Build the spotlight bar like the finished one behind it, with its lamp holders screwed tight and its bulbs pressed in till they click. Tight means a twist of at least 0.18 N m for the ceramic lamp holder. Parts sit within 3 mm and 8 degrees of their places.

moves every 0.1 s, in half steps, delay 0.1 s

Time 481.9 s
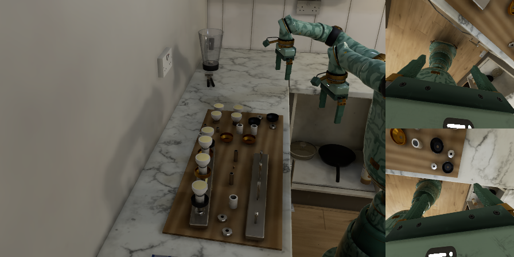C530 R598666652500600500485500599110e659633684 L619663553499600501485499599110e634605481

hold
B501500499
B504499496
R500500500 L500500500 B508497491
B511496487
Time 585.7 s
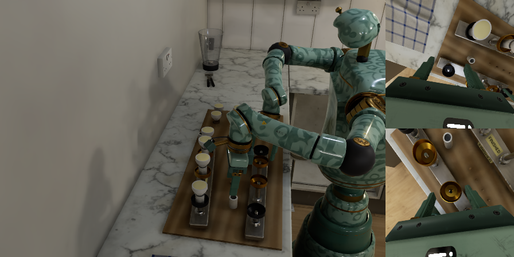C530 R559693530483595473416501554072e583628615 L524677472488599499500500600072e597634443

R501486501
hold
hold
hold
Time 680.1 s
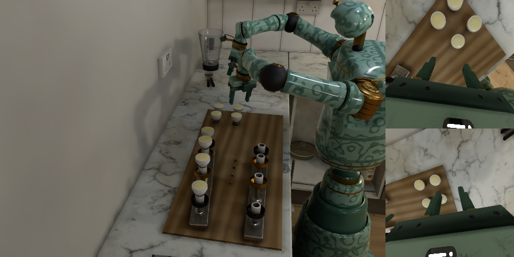C530 R541676682474596506526501597041e617625716 L547686630491597523594501533066e565624544

R488508547502492504500 L509514600504498501500
R494512527502496504500 L509522597506498503500
R497506511501498501500 L509534592506498503500
R501502501 L508550582504498504500
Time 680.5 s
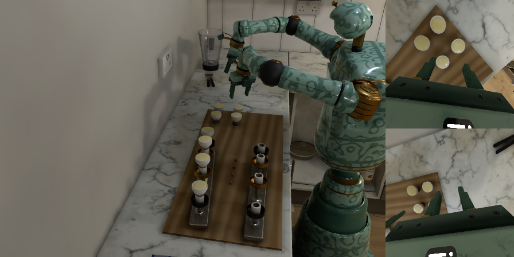C530 R538678692471595505520501598041e620630720 L550691653491596525594500535066e568628565

L504556556504498504500
L501554531
L499540513
L500526503
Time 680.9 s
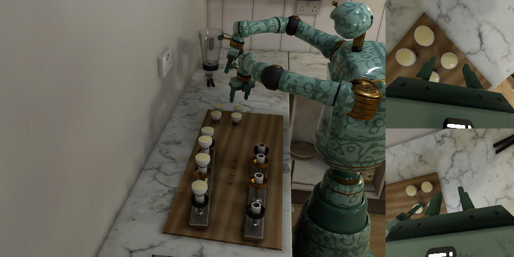C530 R538678692471596505520501598041e620630720 L551703664490596527593500536066e572638578

L499514499501500501500
L499506499
hold
L501500499
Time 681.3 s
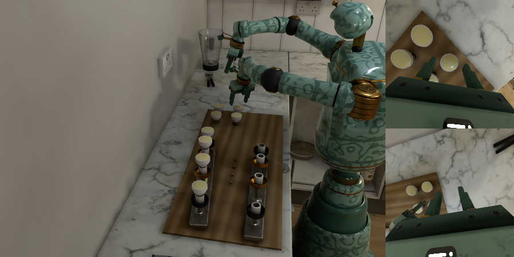C530 R538678692471596505520501598041e620630720 L551706664489595528593500536066e572641578

hold
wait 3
R500498497
L500498497
hold
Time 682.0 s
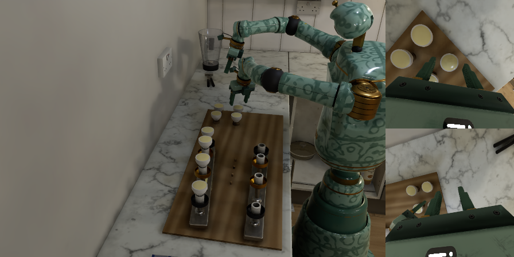C530 R538678692471596505520501598041e620630720 L551706664489595528593501536066e572641578

R501500499
hold
hold
L501520501501498501500
L500538503
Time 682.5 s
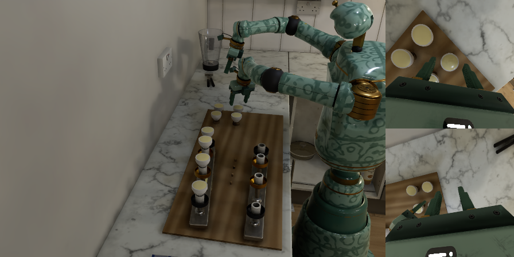C530 R538678691471596505520501598041e620630720 L551706664489595528593501536066e572641578

L500538503e506520508
L501530501e506514506
L503516500e503508500
L501508499e500506500
